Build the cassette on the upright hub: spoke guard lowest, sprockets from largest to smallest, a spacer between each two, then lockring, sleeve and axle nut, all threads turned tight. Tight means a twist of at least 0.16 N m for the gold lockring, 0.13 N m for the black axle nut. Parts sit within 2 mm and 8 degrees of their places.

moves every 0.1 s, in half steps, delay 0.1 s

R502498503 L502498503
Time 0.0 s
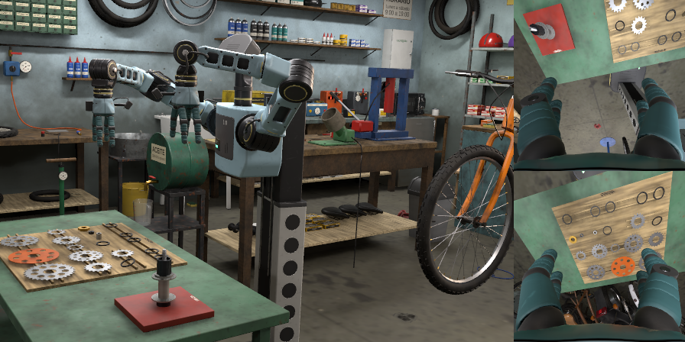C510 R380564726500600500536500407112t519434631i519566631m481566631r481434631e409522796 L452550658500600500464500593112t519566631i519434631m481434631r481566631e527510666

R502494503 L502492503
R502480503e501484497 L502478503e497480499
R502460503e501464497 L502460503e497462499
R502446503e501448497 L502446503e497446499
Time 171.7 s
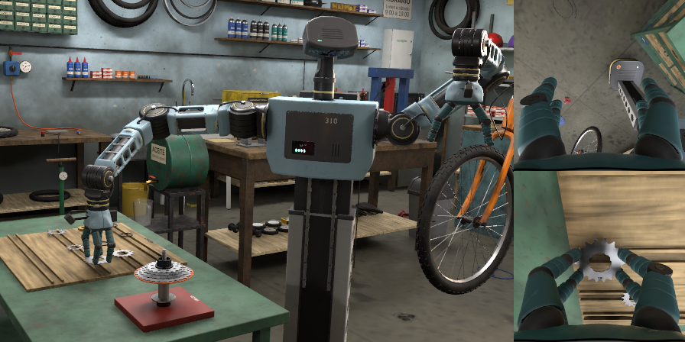C510 R393635655500600500443500582048t519468631i519533631m481533631r481467631e423547718 L621538608500600500403500524112t519566631i519434631m481434631r481566631e658499673

R510488489
R522476478501500497500
R534464463
R542456457
R548450451502500496500
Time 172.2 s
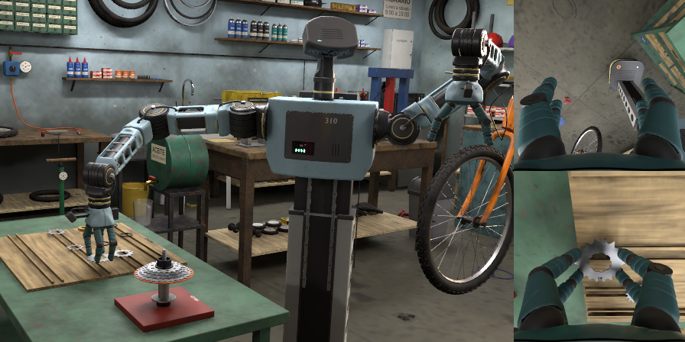C510 R397632651501600500443500582048t519468631i519533631m481533631r481467631e423547716 L621538608500600500403500524112t519566631i519434631m481434631r481566631e658499673

R548448448
R550448447502500496500
R549446445e499490463
R550446447502500496500
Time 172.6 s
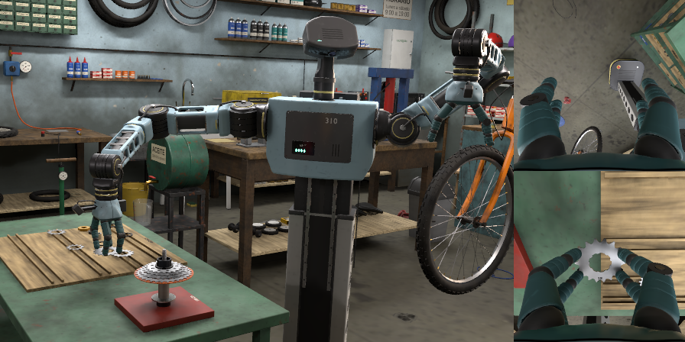C510 R405623642502600501443500582048t519468631i519533631m481533631r481467631e423546712 L621538608500600500403500524112t519566631i519434631m481434631r481566631e658498673

R550446447
R550448447502500496500
R550448447
R550446447502502496500
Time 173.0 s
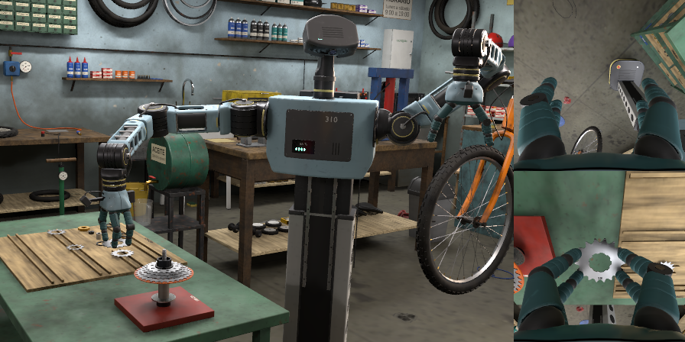C510 R413615633504600503443500582048t519468631i519533631m481533631r481467631e423545705 L621538608500600500403500524112t519566631i519434631m481434631r481566631e658498673

R550448447
R550448447502502496500
R551452444e510486443
R552458443502500496500
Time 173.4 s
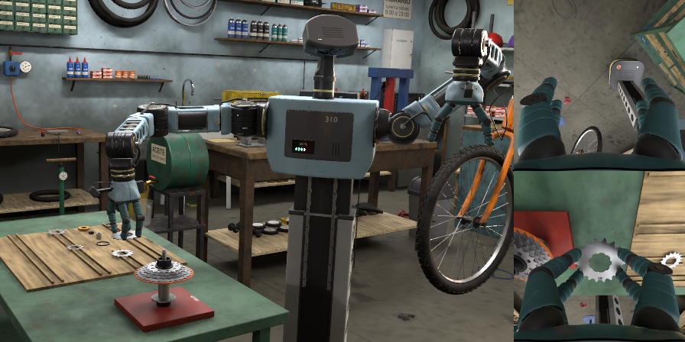C510 R421606624506600504444500583048t519468631i519533631m481533631r481467631e424544697 L621538608500600500403500524112t519566631i519434631m481434631r481566631e658498673

R553464441
R556474438502500496500
R558482437
R560490436501500497500
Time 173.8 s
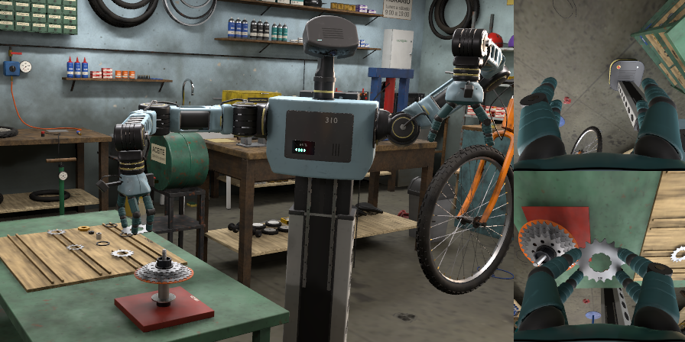C510 R430601614508600505444500583048t519468631i519533631m481533631r481467631e428542686 L621538608500600500403500524112t519566631i519434631m481434631r481566631e658498673

R560494436501500497500
R560496436501500497500
R558500437501502497500
R552508443
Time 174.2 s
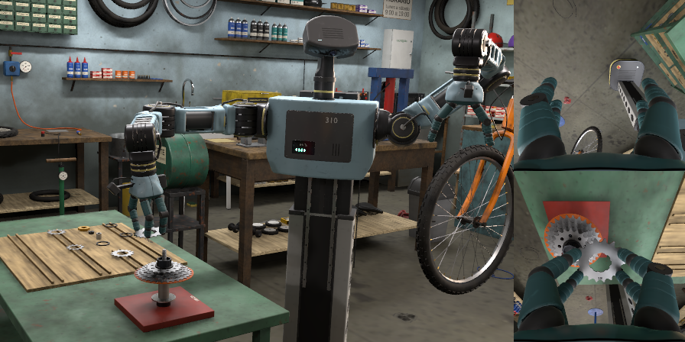C510 R441600601510599507444500583048t520468631i519533631m481533631r481467631e434542674 L621538608500600500403500524112t519566631i519434631m481434631r481566631e658498673

R544520453501500497500
R532534467
R520546479
R511548491
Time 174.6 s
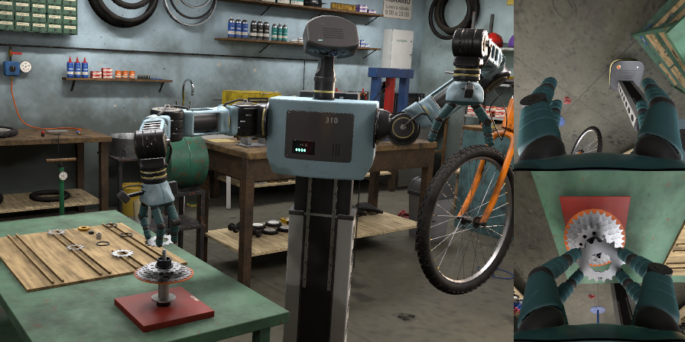C510 R447604595511599508444500583048t520468631i519533631m481533631r481467631e440545667 L621538608500600500403500524112t519566631i519434631m481434631r481566631e658498673

R505542497
R503528501
R501514502
R499504503500502500500
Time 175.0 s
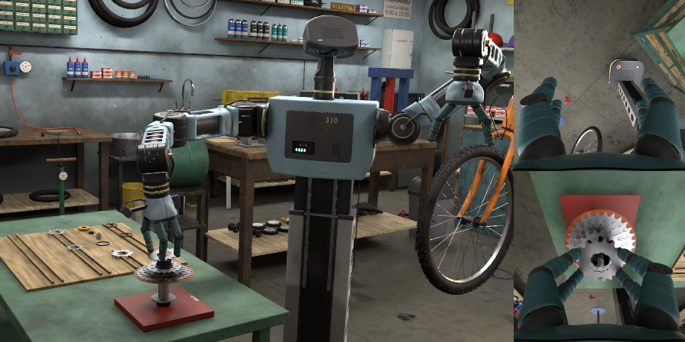C510 R448610593511599507444500583048t520468631i519533631m481533631r481467631e441547666 L621538608500600500403500524112t519566631i519434631m481434631r481566631e658498673

hold
hold
hold
hold
hold
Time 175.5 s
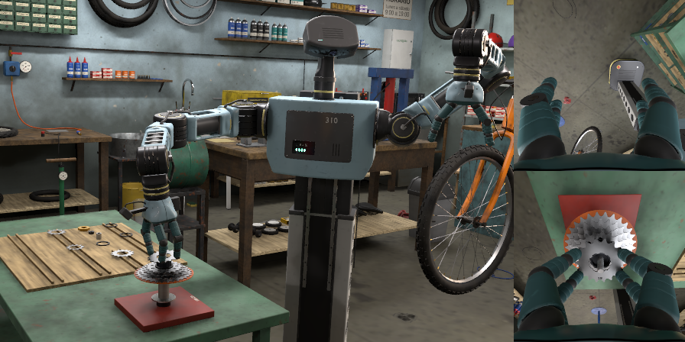C510 R448611593511599508445500583048t520468631i519533631m481533631r481467631e441547666 L621538608500600500403500524112t519566631i519434631m481434631r481566631e658498673

hold
R500498504
hold
hold
R499498503
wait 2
R499504503
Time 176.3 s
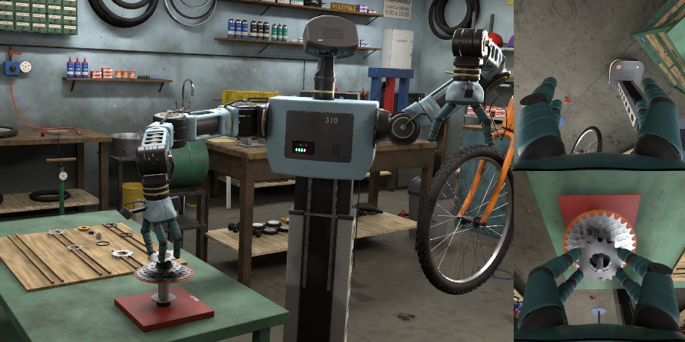C510 R448611594511599508445500583048t520468631i519533631m481533631r481467631e441547666 L621538608500600500403500524112t519566631i519434631m481434631r481566631e658498673

R499508503500498500500
R499510503
R501508502
R502504503
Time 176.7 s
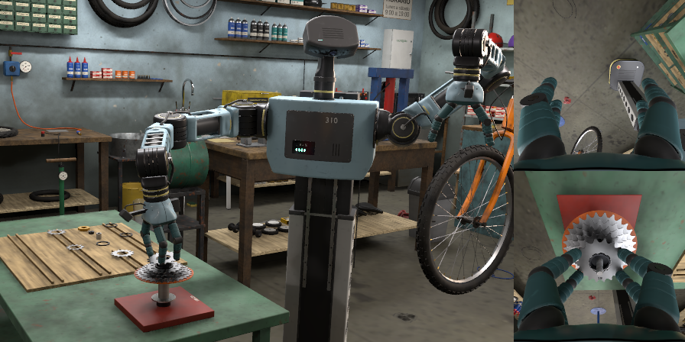C510 R448612594511599508444500583048t520468631i519533631m481533631r481467631e441548666 L621538608500600500403500524112t519566631i519434631m481434631r481566631e658498673

R506502506498500501500
R506500506494500506500
R506500506491500512500
R503500505489500516500
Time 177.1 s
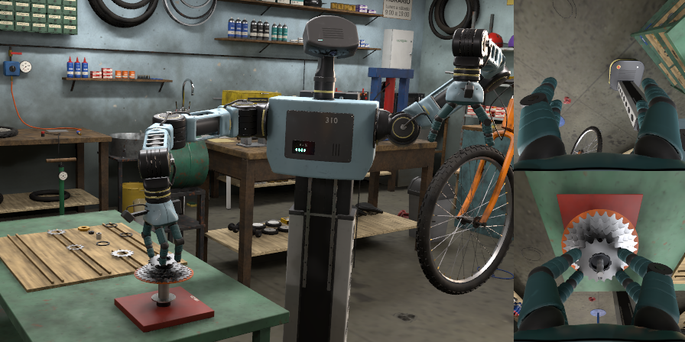C510 R448613594508600505444500583048t520468631i519533631m481533631r481467631e440548667 L621538608500600500403500524112t519566631i519434631m481434631r481566631e658498673

R503502505487500517500
R503502505491500512500
hold
hold
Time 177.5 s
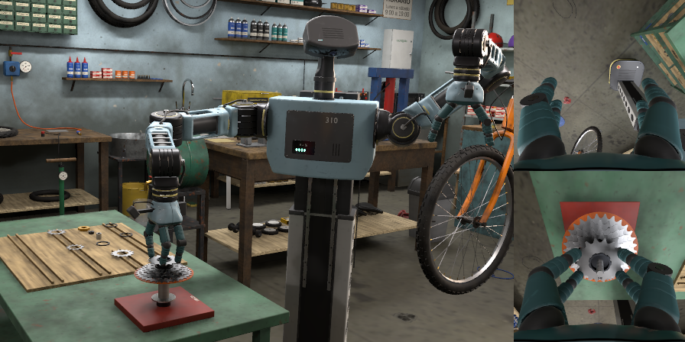C510 R449613594500600500444500583048t520468631i519533631m481533631r481467631e438547670 L621538608500600500403500524112t519566631i519434631m481434631r481566631e658498673

R499498503
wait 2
R499504503
R499510503
R499514503
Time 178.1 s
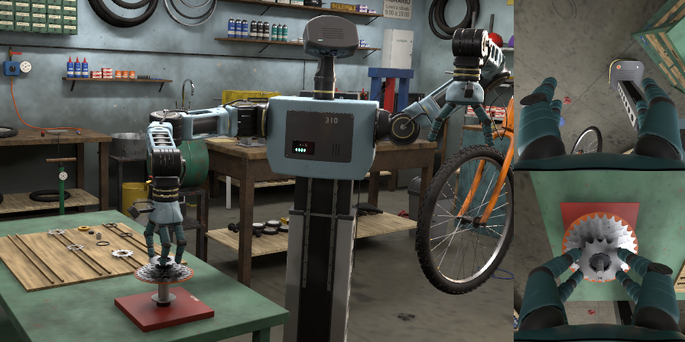C510 R448614594500600500444500583048t520468631i519533631m481533631r481467631e438547669 L621538608500600500403500524112t519566631i519434631m481434631r481566631e658498673

R501514502t499513497m500479495r500521495
R501510502t499508498i500485497m500485497r500515497
Rt499501500i500496499m500496499r500504499
Rt499495500i500504500m500503500r500497500
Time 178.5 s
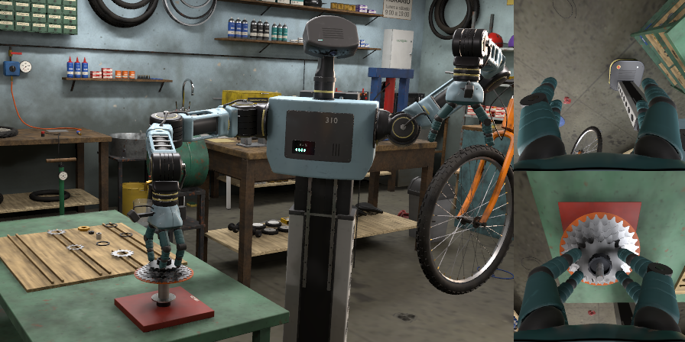C510 R448616594500600500444500583048t520468631i519533631m481533631r481467631e438548669 L621538608500600500403500524112t519566631i519434631m481434631r481566631e658498673

Rt499494500i500505500m500505500r500495500
Ri500506500m500506500r500495500
Rt500498500i500503500m500503500r500497500
hold
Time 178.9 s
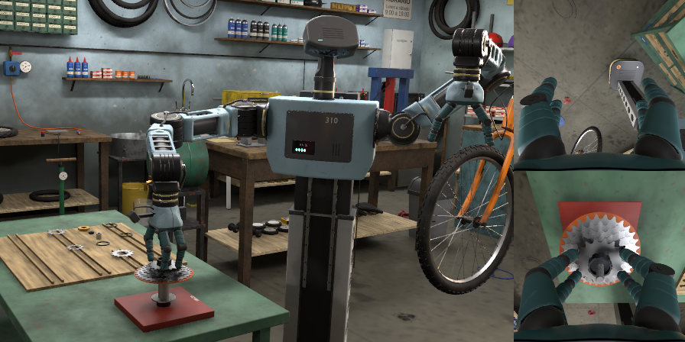C510 R448616594500600500444500583058t519463631i519537631m481537631r481463631e438548669 L621538608500600500403500524112t519566631i519434631m481434631r481566631e658498673

R499496503
R499484503e501486497
R499466503
R499446503
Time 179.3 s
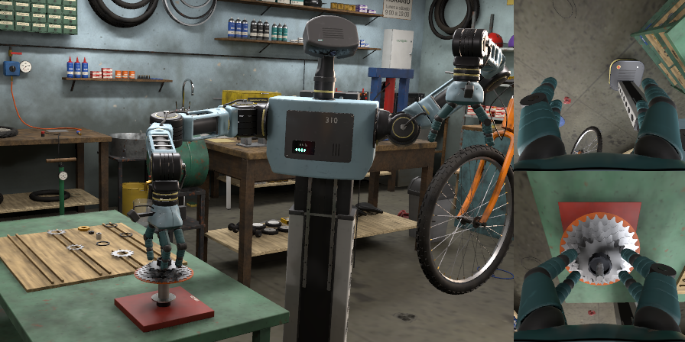C510 R448614594500600500444500583058t519463631i519537631m481537631r481463631e438546669 L621538608500600500403500524112t519566631i519434631m481434631r481566631e658498673

R502434503
R499430503
R499436503
R499456503
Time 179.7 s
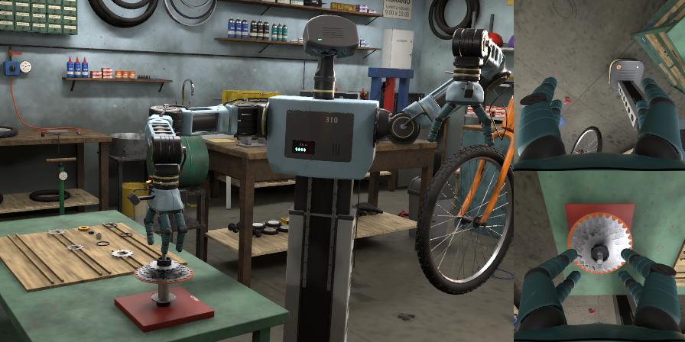C510 R448603594500600500444500583058t519463631i519537631m481537631r481463631e437542670 L621538608500600500403500524112t519566631i519434631m481434631r481566631e658498673

hold
hold
hold
hold
Rt500499500i500501500m500501500r500498500
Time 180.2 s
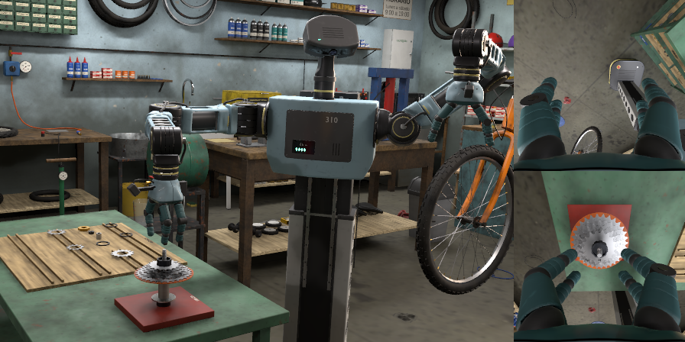C510 R448600594500600500444500583058t519463631i519537631m481537631r481463631e437541670 L621538608500600500403500524112t519566631i519434631m481434631r481566631e658498673

Rt500492502i500508502m500508502r500491502
Rt500481502i500519502m500519502r500481502
Rt500477500i500525500m500525500r500476500
Rt500480498i500521498m500521498r500480498
Rt500489498
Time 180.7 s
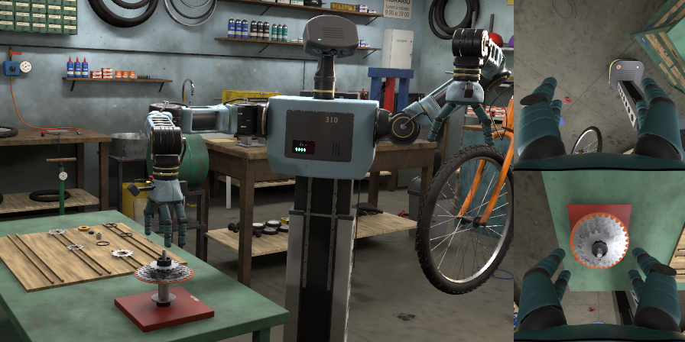C510 R448600594500600500444500583110t519436631i519562632m481562632r481438632e437541670 L621538608500600500403500524112t519566631i519434631m481434631r481566631e658498673

hold
hold
Rm500501500
R497500511t500512500i500488500m500488500r500512500
R490500527500502500500
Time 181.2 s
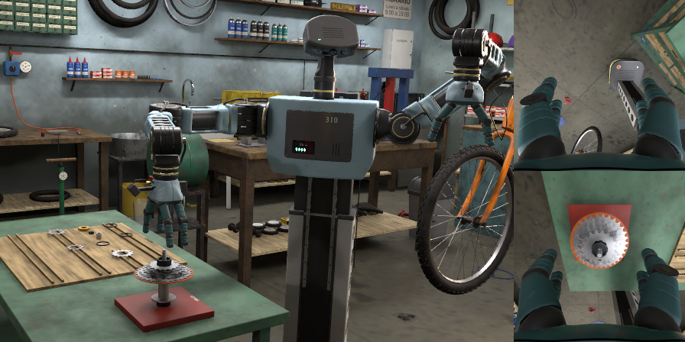C510 R448601594500600500444500583109t519437631i519563631m481563631r481437632e437541670 L621538608500600500403500524112t519566631i519434631m481434631r481566631e658498673

R481500551500504500500t500511500i500489500m500489500r500511500
R474500574500506500500t500511499i500490499m500489499r500510499
R466502595500508500500t500512496i500489499m500489498r500511498
R459502611500508500500t500512490i500489494m500489493r500511493
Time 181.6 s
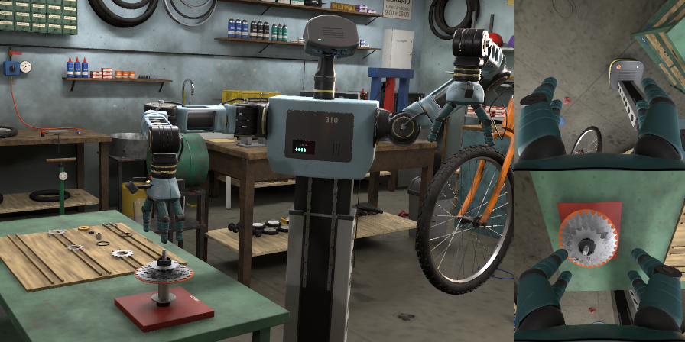C510 R445601604500600499447500585078t519454630i519548631m481548631r481452631e430541680 L621538608500600500403500524112t519566631i519434631m481434631r481566631e658498673

R454506623502508499500t500517483i500487487m500486486r500514486
R452508631502510499500t500514485i500484483m500484483r500516483
R452516631502510499500t500511489i500487485m500487486r500513486
R452524631502510499500t500504496i500490489m500491490r500509490
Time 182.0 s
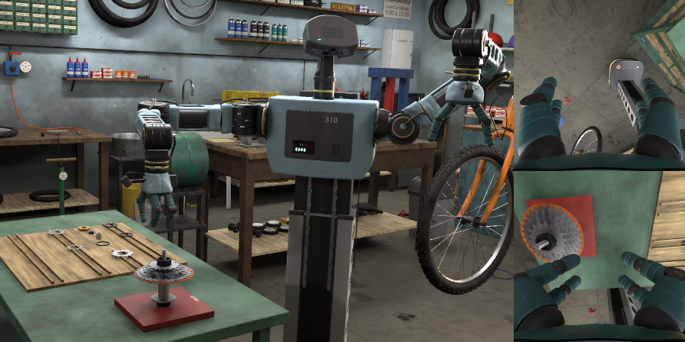C510 R436603627499600498452501588039t519473611i519529614m481529613r481472614e423542701 L621538608500600500403500524112t519566631i519434631m481434631r481566631e658498673

R454530630502510499500t500502497i500496495m500497496r500503496
R454534630503510498500i500498497m500498497r500502497
R453534628504510500500t500501499i500498499m500498499r500502499e513506623
R453536628503510501500t500504498i500494497m500494497r500506497e524506618
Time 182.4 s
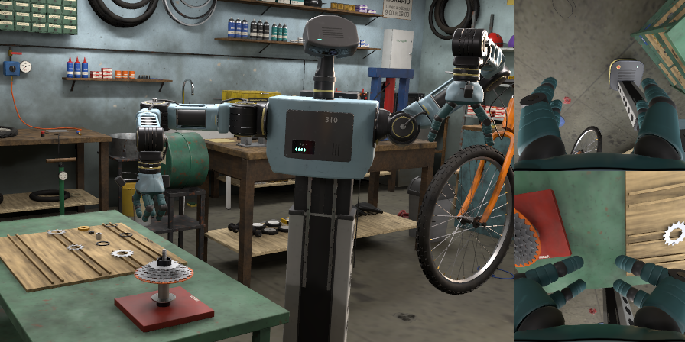C510 R429608646500600499456501590035t519475610i519526610m481526610r481474610e423543722 L621538608500600500403500524112t519566631i519434631m481434631r481566631e658498673

R453534628503510501500t500501500i500499500m500499500r500500499e533504618
R455534627502510499500t500499500i500501500m500501500r500499500e541500613
R455534627502510499500e547498607
R455536627502510499500e551498598
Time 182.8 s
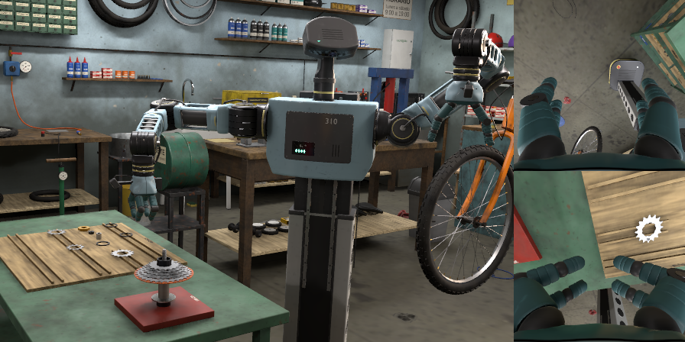C510 R421613667500600499461501592033t519475609i519525610m481524609r481475609e429543742 L621538608500600500403500524112t519566631i519434631m481434631r481566631e658499673

R455536627502510499500e555494593
R455536627501510502500e557494585
R455534627501510502500
R455534627501510502500
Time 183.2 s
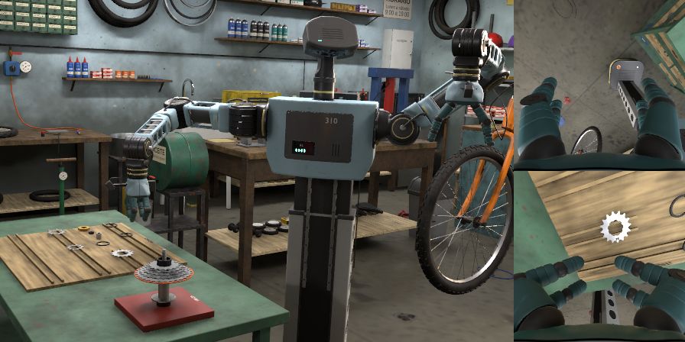C510 R412620691500600499467500594034t519475609i519525610m481525609r481475610e439542757 L621538608500600500403500524112t519566631i519434631m481434631r481566631e658498673

R456534629502510499500
R455534627500510500500e552494548
R455534627500510500500e547502540
R454534625501510502500e545504536
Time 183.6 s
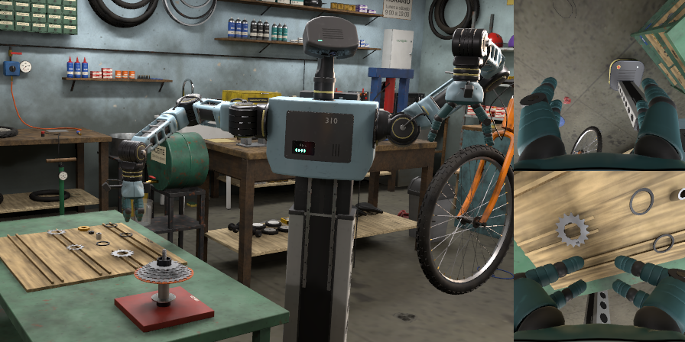C510 R406626709500600499472501596034t519475609i519525610m481525609r481475610e448541766 L621538608500600500403500524112t519566631i519434631m481434631r481566631e658498673

R456534622501510502500e534506526
R460532612503508501500e525502518
R465532598501508502500e508490505
R472534582501506502500e500492500
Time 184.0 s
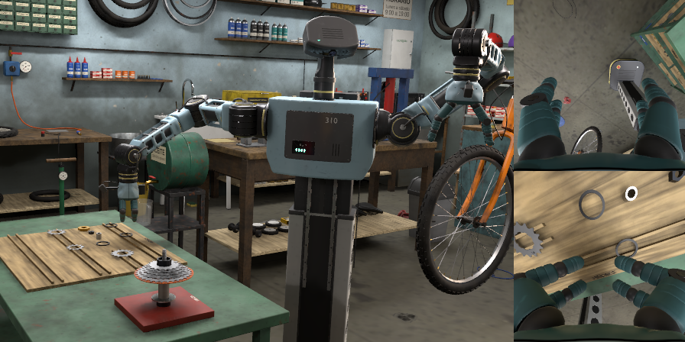C510 R399631728500600499477501597034t519475609i519525610m481525609r481475610e453541769 L621538608500600500403500524112t519566631i519434631m481434631r481566631e658498673

R478536562501506502500
R486538539
R493534520501504502500
hold
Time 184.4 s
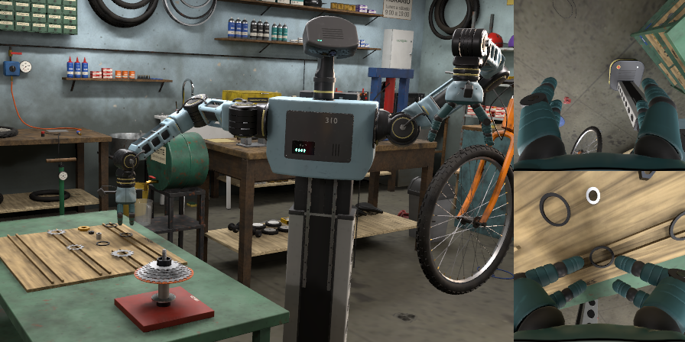C510 R396638737500600499480501598034t519475609i519525610m481525609r481475610e452542768 L621538608500600500403500524112t519566631i519434631m481434631r481566631e658498673

hold
hold
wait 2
R500500500
R501500497
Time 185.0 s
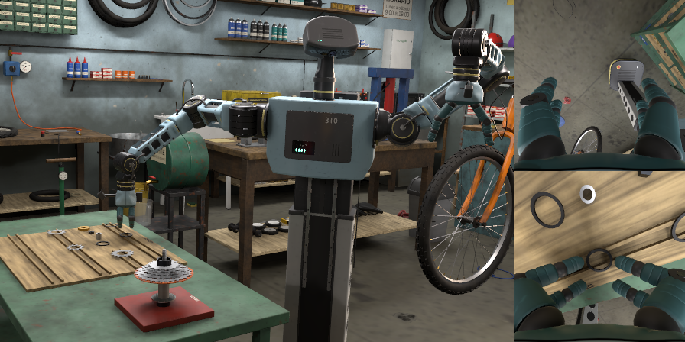C510 R396639737500600500480500598034t519475609i519525610m481525609r481475610e451542768 L621538608500600500403500524112t519566631i519434631m481434631r481566631e658498673

hold
hold
hold
R501510502
R501522502500502500500
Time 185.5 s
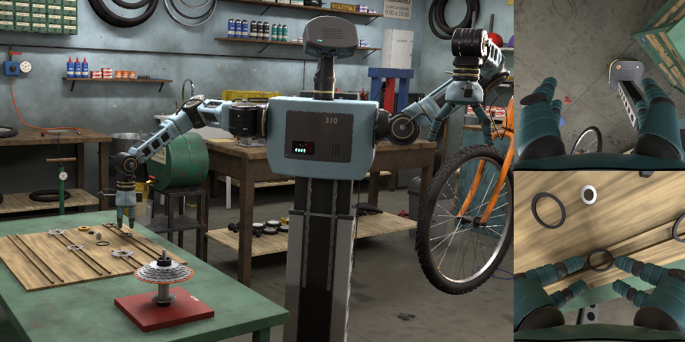C510 R396639737500600500480500598034t519475609i519525610m481525609r481475610e451542768 L621538608500600500403500524112t519566631i519434631m481434631r481566631e658498673

R501532502
R503534501
R503528501
R501522502
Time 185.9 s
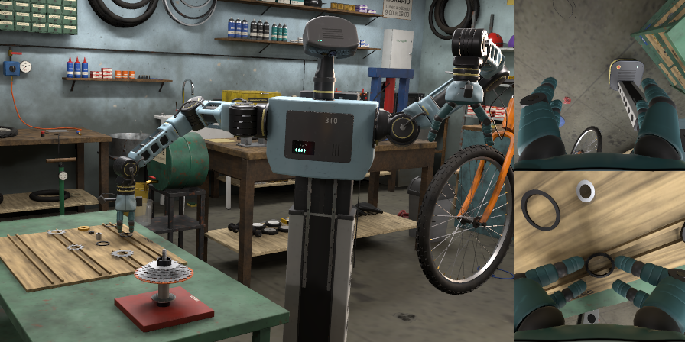C510 R396644737500600500481500598034t519475609i519525610m481525609r481475610e449544767 L621538608500600500403500524112t519566631i519434631m481434631r481566631e658498673

hold
R500506500500500500500
hold
Rt500505500i500496500m500495500r500504500
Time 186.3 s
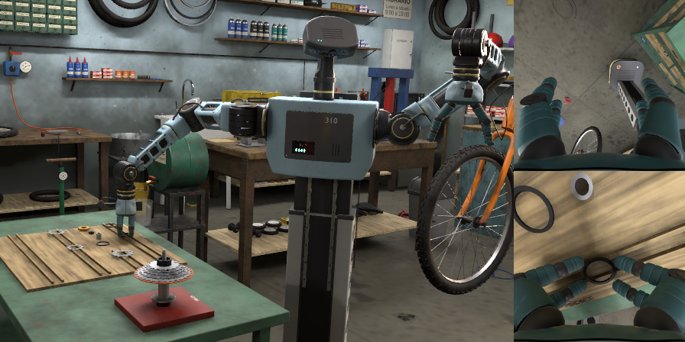C510 R396646737500600500481500598034t519475609i519525610m481525609r481475610e449545766 L621538608500600500403500524112t519566631i519434631m481434631r481566631e658498673

hold
Rt500505500i500496500r500504500
Rt500505500i500495500m500495500r500505500
Rt500505500i500495500m500495500r500505500
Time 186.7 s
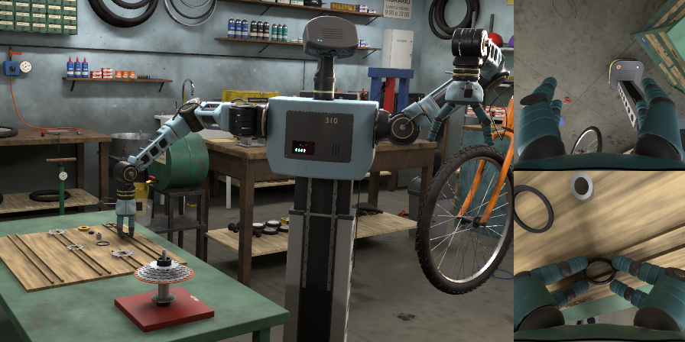C510 R396646737500600500481500598023t519481609i519521609m481520609r481480610e449545766 L621538608500600500403500524112t519566631i519434631m481434631r481566631e658498673

Rt500505500i500495500m500495500r500505500
Ri500495500r500505500
Rt500501499i500499499m500498499r500501499
Rt500503498i500496497m500496497r500504497
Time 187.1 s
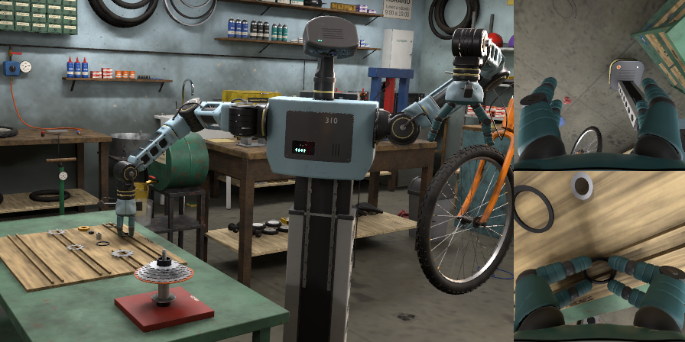C510 R396646737500600500481500598018t519484610i519518610m481518610r481482610e449545766 L621538608500600500403500524112t519566631i519434631m481434631r481566631e658498673

Rt500503497i500495496m500494496r500505496
hold
hold
hold
R502494499
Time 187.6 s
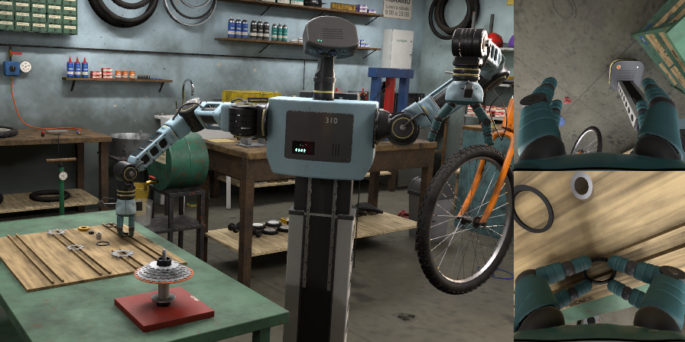C510 R396646737500600500481500598017t519484609i519517609m481518610r481482610e449545766 L621538608500600500403500524112t519566631i519434631m481434631r481566631e658498673

R502490499
R501482502
R501478502
R500474500e512494509
